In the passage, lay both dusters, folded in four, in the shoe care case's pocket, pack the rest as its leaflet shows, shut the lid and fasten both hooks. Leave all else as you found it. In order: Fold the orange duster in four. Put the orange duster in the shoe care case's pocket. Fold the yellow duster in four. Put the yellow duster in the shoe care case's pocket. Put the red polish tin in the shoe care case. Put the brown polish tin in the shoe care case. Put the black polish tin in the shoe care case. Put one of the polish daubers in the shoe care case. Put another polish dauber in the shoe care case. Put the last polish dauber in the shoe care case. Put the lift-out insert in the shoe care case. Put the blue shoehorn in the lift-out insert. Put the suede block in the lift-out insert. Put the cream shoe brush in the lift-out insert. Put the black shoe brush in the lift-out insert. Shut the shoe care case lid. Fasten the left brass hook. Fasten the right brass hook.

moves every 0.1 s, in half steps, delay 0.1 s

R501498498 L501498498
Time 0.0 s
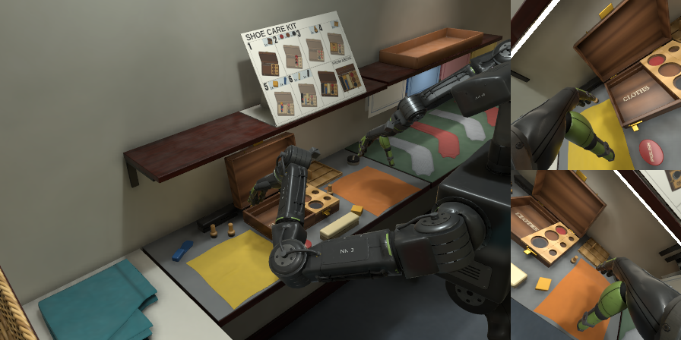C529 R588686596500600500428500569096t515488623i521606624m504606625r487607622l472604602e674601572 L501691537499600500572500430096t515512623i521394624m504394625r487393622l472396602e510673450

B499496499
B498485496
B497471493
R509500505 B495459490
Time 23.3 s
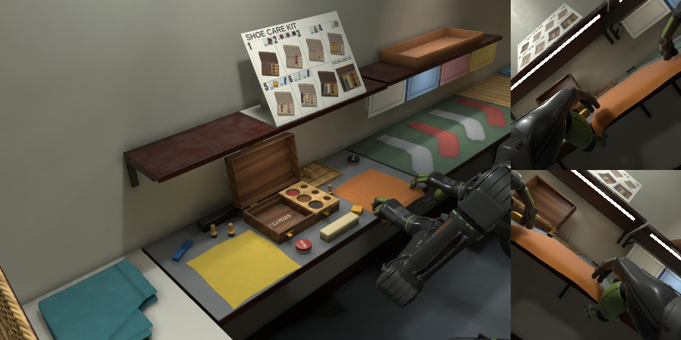C529 R634732608448571547447429547051t515513624i524580625m507579625r490540566l479539560e746702586 L591730573463571560537571440051t515487624i524420625m506421625r490460566l479461560e576706466

R499498502
hold
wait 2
L500500500
hold
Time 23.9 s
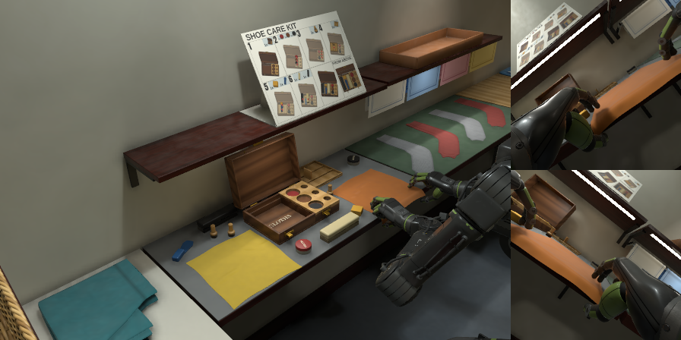C529 R633731609448571547447429547051t515513624i524580625m507580625r490540566l479539560e746702587 L590730574463571560537571440052t515487624i524420625m506420625r490460566l479461560e576706466

R500498497
hold
hold
R502498497t500503500i500498500m500498500 Lt500497500i500502500m500502500
R502496497t500505500i500495500m500496501 L501496498t500495500i500505500m500505500
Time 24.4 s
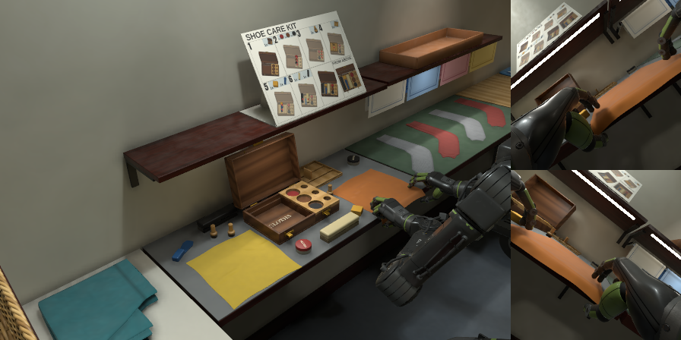C529 R633731609448571547447429547051t515513624i524580625m507580625r490540566l479539560e746702587 L590730574463571560537571440052t515487624i524420625m506420625r490460566l479461560e576706466

R502494497t500505500 L501494496t500495500i500505500
R502494497t500505500i500495500m500496500 L502494494t500496500i500505500m500505500
R502496497i500495500m500495500 L502496494t500496500i500505500m500505500
R502494497t500503500i500495500m500495500 L502496497i500505500m500505500
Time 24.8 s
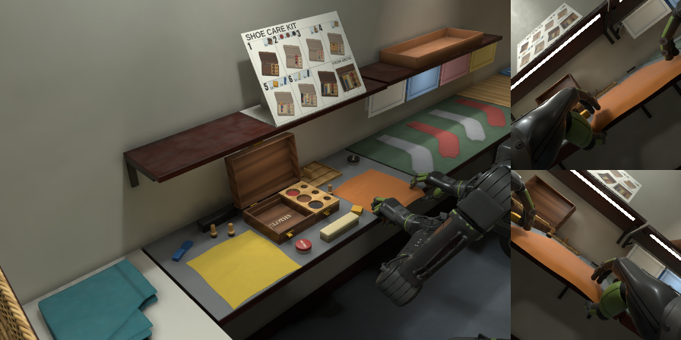C529 R634731609448571547447429547041t515519624i524575625m506575625r490540566l479539560e746701587 L591729573463571560537571440042t515482624i524425625m506425625r490460566l479461560e576706466

R502494497t500503500i500495500m500495500 L502494497t500497500i500505500m500505500
R504494495t500503500i500495500m500495500 L504494495t500497500i500505500m500505500
R504494495t500503500i500495500m500495500 L502494494t500496500i500505500m500505500
R502494497t500504500i500495500m500495500 L501494496t500496500i500505500m500505500
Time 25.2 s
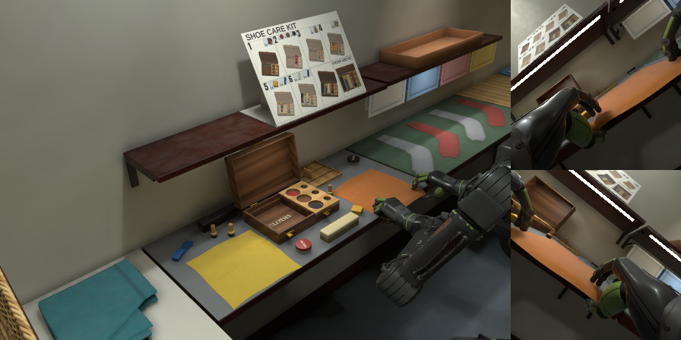C529 R634730608448571547447429547031t515522624i524568625m506569625r490540566l479539560e747701587 L591729572463571560537571440031t515478624i524432625m506432625r490460566l479461560e576706466

R501496496t500504500i500495500m500495500 L502496497t500496500i500505500m500505500
R502496494t500504500i500495500m500495500 L502496497t500496500i500505500m500505500
R502494494t500504500i500495500m500495500e501494506 L502494497t500496500i500506500m500505500
R502494497t500504500i500495500m500495500 L502494494t500496500i500506500m501505500
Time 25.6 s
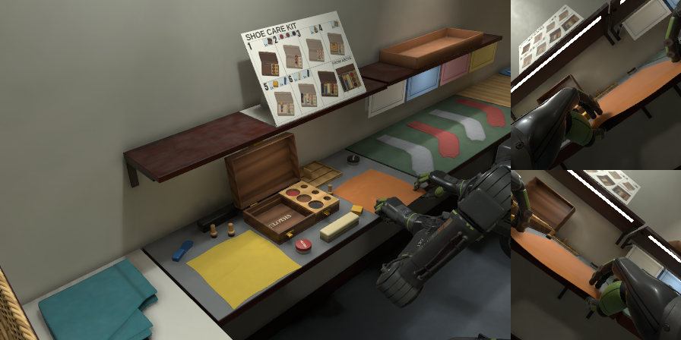C529 R635729607448571547447429547021t515527624i524562625m506563625r490540566l479539560e748701587 L592728572463571560537571440020t515473624i524438626m506438625r490460566l479461560e576706465

R502494497t499504500i500495500m500495500 L504494495t500496500i500506500m501505500
R502494497t499504500i500495500m500495500 L502494497t499496500i500506500m500505500
R502494497t500504500i500495500m500495500 L502494497t499496500i500506500m500505500
R502494497t500505500i500494500m500494500 L501494496t500495500i500506499m500505500
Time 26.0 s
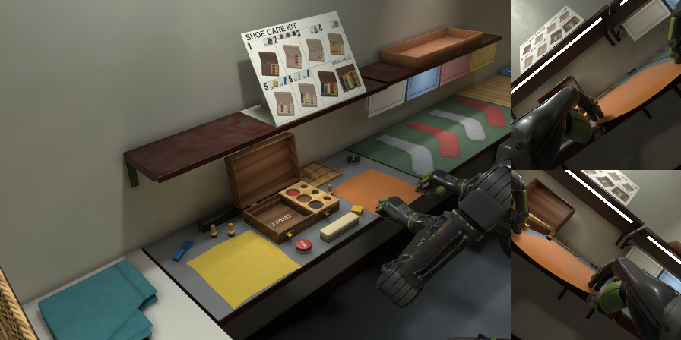C529 R635728607448571547447429547010t515531624i524556626m506556626r490540566l479539560e748700587 L592727571463571560537571440009t515469624i524445626m507444625r490460566l479461560e576706465

R502496497t500505500i500494500m500494500 L501496496t500495500i500507498m500505500
R502496497t500505500i499494498m500494499 Lt500495500m500506500
Rt500505500 L501498498t500495500
Rt500506500 Lt500494500
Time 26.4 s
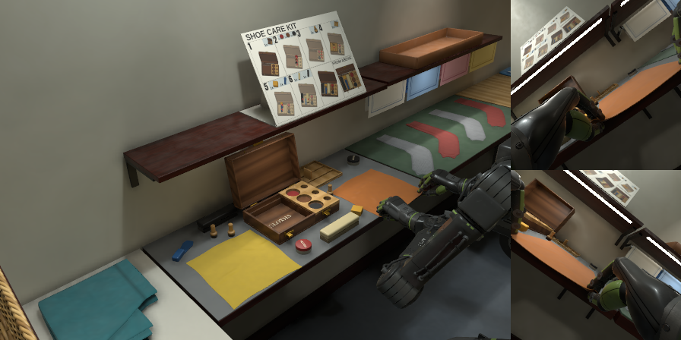C529 R636727606448571547447429547000t515536625i524548625m507549626r490540566l479539560e748699587 L593726570463571560537571440000t515464625i525452625m507450626r490460566l479461560e576706464

Rt501510497i499496499m499496498r500500499l500500499 Lt500492500
Rt503527488i496489495m498487493r500500497l500500498 Lt501489497i498502499m499506497l500500499
Rt506541477i493482490m497480487l501500497 Lt503472488i495511496m498514492r500500498l500500497
Rt507545474i493479488m497479486r500500497 Lt505459476i493519491m496521486r500500497
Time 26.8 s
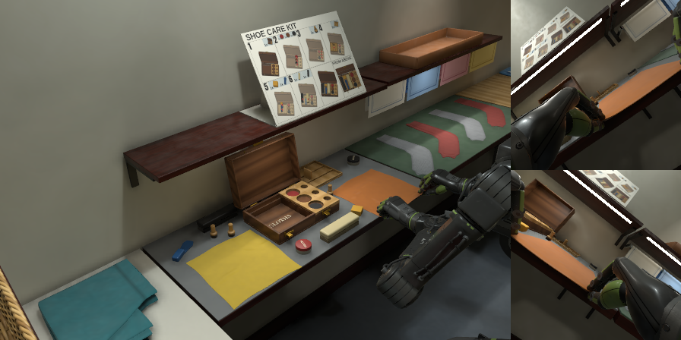C529 R636727606448571547447429547000t514537625i523547625m506548625r490540565l478539559e748699587 L593726570463571560537571440000t515462626i525451625m507450627r490460566l479461560e576706464

Rm497479486r500500497l501501497 Lt507455472i492522489m497523484r500500497l501500497
Rt507544474r500500497 Lr500500497l501499497
Rr500500497l500500498 Lr500500497
Rr500500497l500500498 Lm497520486r500500497l500500498
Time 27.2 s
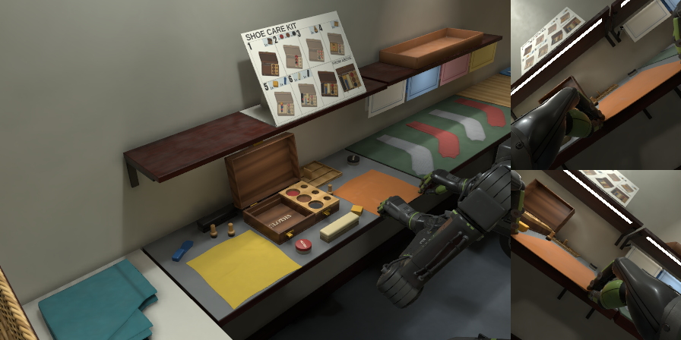C529 R636727606448571547447429547000t515538625i523547624m506547625r490540561l479540555e748699587 L593726571463571560537571440000t515459625i525451625m506454625r490460563l479460556e576706464

Rl500500498 Lr500500497l500500498
R500498500498500499500r500501497l500501498 L500500497498500499500l500500498
R501496498497500498500l500501498 L500496497495500496500r500499497l500499498
R502490497495500493500 L500492497492500494500l500499498
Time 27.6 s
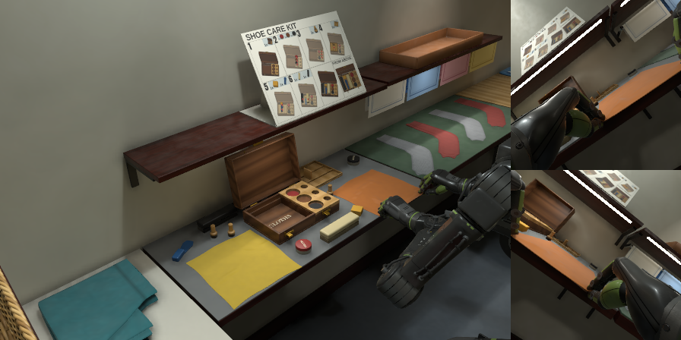C529 R636727606448571547447430548000t515538625i523547624m506547625r490540558l479540553e748699587 L593726570463571560537571440000t515459624i525452625m506454625r490460559l479460553e576706464

R504486495492500488500r499501499l500501499 L501488496488500493500
R504484495488500486500 L502486497485500490500m497519486r499499499l500499499
R504484495485500483500r500502499 L504484495482500488500e485488519
R505484494485500483500 L504482495482500488500r500498499e483486522
